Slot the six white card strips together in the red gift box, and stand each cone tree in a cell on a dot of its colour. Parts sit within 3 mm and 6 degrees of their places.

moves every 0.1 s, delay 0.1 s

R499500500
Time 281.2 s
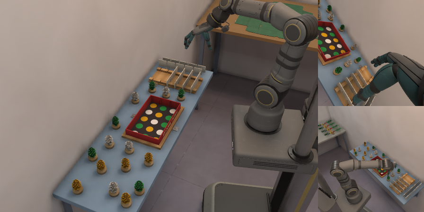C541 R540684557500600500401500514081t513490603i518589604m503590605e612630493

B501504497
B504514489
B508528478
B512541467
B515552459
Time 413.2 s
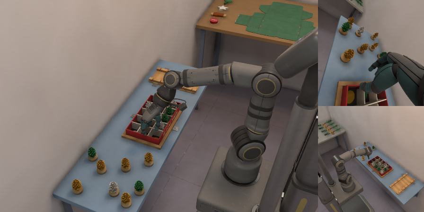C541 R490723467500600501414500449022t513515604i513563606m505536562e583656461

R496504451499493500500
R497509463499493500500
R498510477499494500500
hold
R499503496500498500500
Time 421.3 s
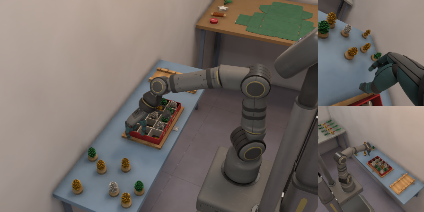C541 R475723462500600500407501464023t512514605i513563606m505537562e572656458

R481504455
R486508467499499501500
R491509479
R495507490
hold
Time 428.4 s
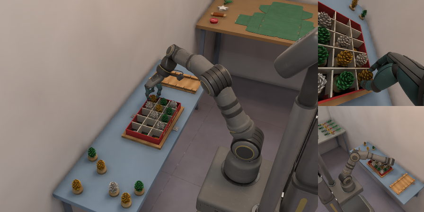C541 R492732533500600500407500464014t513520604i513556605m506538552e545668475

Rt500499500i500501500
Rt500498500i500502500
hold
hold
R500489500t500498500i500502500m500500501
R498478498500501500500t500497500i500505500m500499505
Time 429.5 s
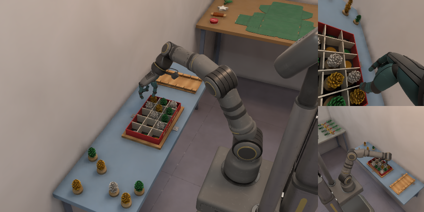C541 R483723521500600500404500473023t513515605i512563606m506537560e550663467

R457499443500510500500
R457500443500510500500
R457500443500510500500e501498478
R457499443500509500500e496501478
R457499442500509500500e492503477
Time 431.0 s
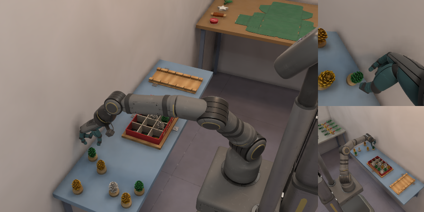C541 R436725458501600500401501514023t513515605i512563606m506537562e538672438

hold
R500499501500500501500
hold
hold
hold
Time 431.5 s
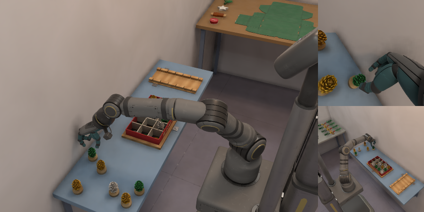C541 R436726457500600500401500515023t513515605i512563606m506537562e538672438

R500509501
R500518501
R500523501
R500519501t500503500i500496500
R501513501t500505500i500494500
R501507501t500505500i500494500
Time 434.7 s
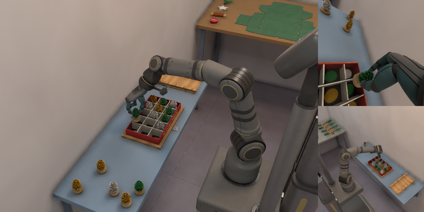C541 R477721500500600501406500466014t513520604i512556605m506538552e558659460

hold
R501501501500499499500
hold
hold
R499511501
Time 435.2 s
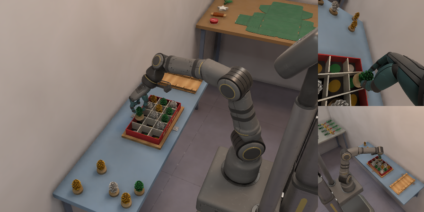C541 R478722501500600501407501464014t513520604i512556605m506538552e557659460

R499522501
R499530500499500500500
R499527500
R500520500
R500512501t500509498i501492498
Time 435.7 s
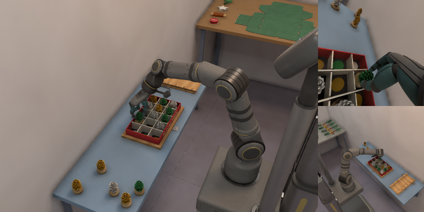C541 R478730501500600500407500464014t513520604i512556605m506538552e554661461

Rt500503500i501497500
Rt500499500i500501500
R500501500t500499500i500501500
Rt500498500i500501500
Ri500501500
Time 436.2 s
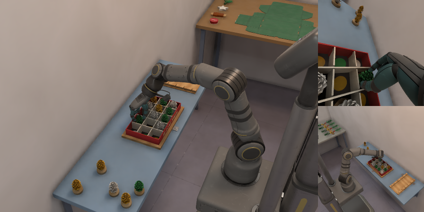C541 R478733501500600500407500464017t513518605i512558605m506538552e554661461

hold
hold
R500489501t500497500i500505500m500499502
R499479499t500498500m500500505
R493472487t500498500m500500505
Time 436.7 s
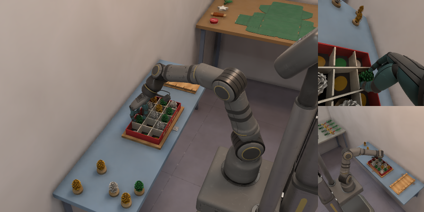C541 R478730500500600500407500464021t513516605i512562606m506537554e555660461

R485473473m500500505
R476480458m499500505e507496488
R470489448m499499504e503498486
R468496442m500499503e498500486
R467499440m500500501e495502486
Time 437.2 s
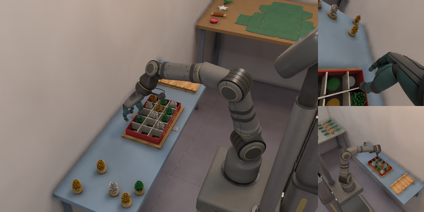C541 R470723486501600500407500464022t513515605i512563606m505537561e557659457

R467499440m500500501
R467499440500500501500
R467500441
R468500442
R470501446
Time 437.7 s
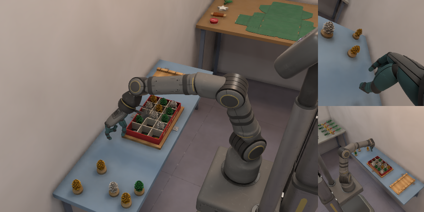C541 R456723461500600500407500464022t513515605i512563606m505536562e552661450

R474502452
R480506463
R486510474
R492509487
R496505495
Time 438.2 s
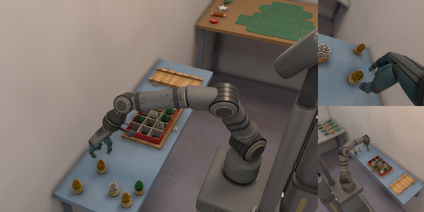C541 R447725444500600500407500464022t513515605i512563606m505536562e546665445

hold
hold
hold
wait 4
R501509502
R501517501e497502496
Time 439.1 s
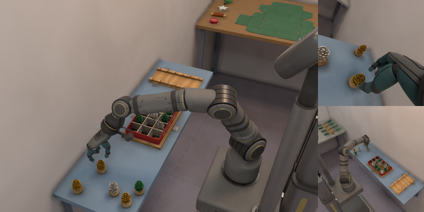C541 R446726443500600500407500464022t513515605i512563606m505536562e546665445

R501522501
R500519501t500503500i500496500
R500512501t500505500i500494500
R500507501t500505500
Rt500505500i500494500
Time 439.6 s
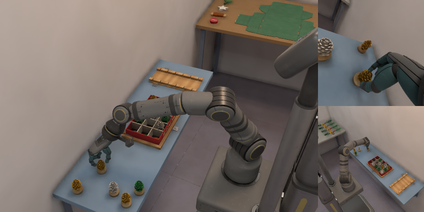C541 R446733443500600500407500464016t513519605i513559606m505536562e544666444

Rt500504500i500494500
Rt500501500i500497500
Rt500505499i501494498m500500499
Rt501509498i502490497m500500497
Rt501511497i502489497
Rm500500497
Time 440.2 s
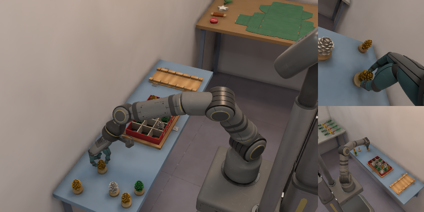C541 R446734443500600500407500464013t513520605i513556605m505537560e544666444

Rt501512497i501489497m500500497
R500495501
R500486501m500500497
R502474505
R506462510
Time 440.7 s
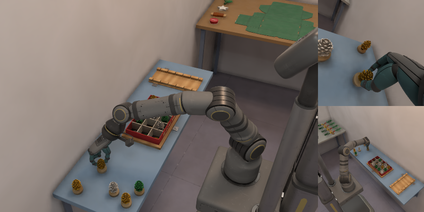C541 R446730443500600500407500464013t513521604i513556605m505537556e545666444

R511457521m500500498
R518458534
R524465546
R529474555m500501498
R531484558
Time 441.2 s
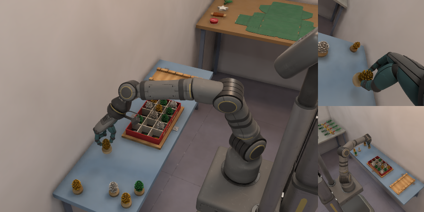C541 R454715457500600500407500464013t513521604i513556605m505537554e553661450

R532491560
R533496560
R533498561
R533499561
R532499561
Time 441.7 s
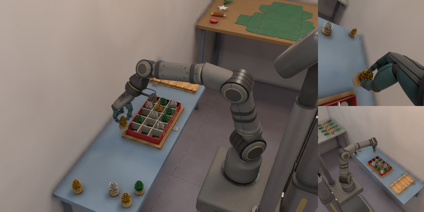C541 R467712482499600500407499464014t513521604i513556605m505538552e559659457

R532501560e496502508
R531503559
R529508555
R525514548
R519520536500501500500
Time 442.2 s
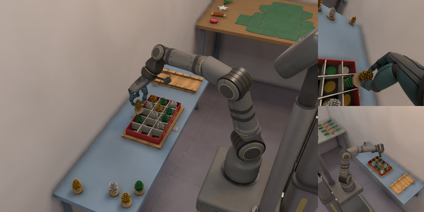C541 R480714506500600500407500464014t513521604i513556605m505538552e556660461

R512523523
R507520512
hold
hold
hold
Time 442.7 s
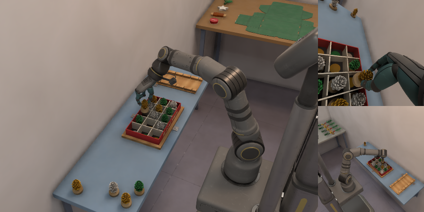C541 R483721512500600500406500465014t513521604i513556605m505538552e554661463

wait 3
R499500500
hold
hold
R498503500
R498508500
R498517500
R499523500
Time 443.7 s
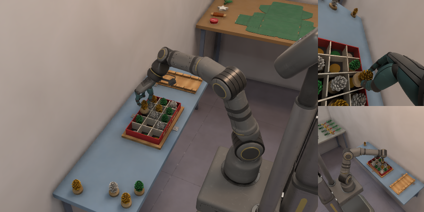C541 R483723512500600500406500465014t513521604i513556605m505538552e553661463

R499525500
R500522500
R500516501
R500510500t500509498i501491498
Rt500503499i500497499
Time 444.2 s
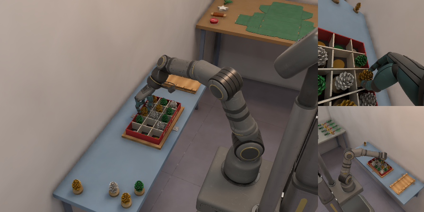C541 R483732511500600500406500465014t513521604i513556605m505538552e550662464

R500502500t500499500i500501500
Rt500499500i500501500
Rt500498500i500502500
R500500501
hold
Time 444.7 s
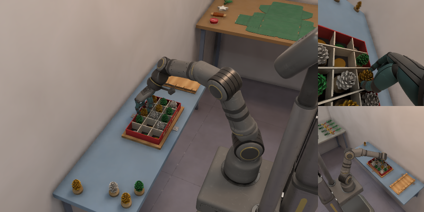C541 R482733511500600500406500465018t513518604i512559605m505538552e550662464

Ri500501500m500500502
Rm500499505
R500494500t500497500i500504500m500498506
R500484500m500499506
R500475491m500500505
R499472476
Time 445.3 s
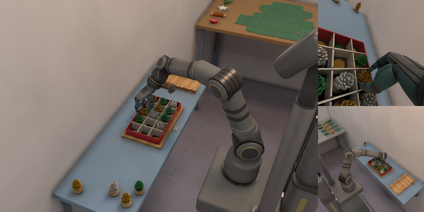C541 R482729511500600500406500465021t512516604i512563605m505536560e552662463

R499477458
R499485443m500500501
R499493435m500500501
R499498431
R499500430
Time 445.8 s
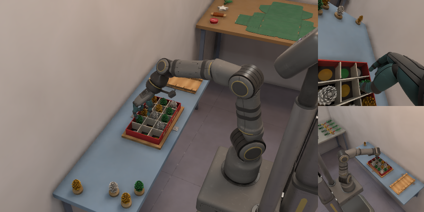C541 R482723489500600500406500465022t512515604i512563605m505536562e570657460

R499500430500499499500
R499499430
R499499430
R499499430
R499500431
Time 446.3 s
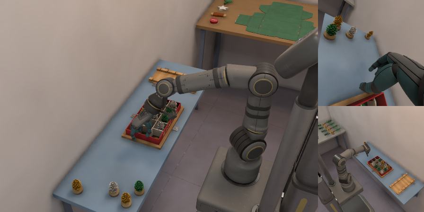C541 R482723459500600501407501464022t512515604i512563605m505536562e580656461

R499500431
R499500431
R499500434
R499501439
R499504450
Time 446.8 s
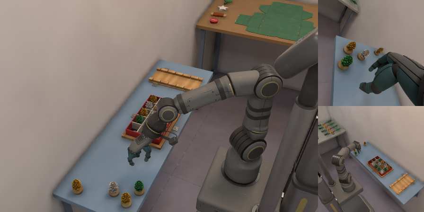C541 R481723431501600501407501464022t512515604i512563605m505536562e579656458

R499508463
R500509477
R500507489
R500503496
hold
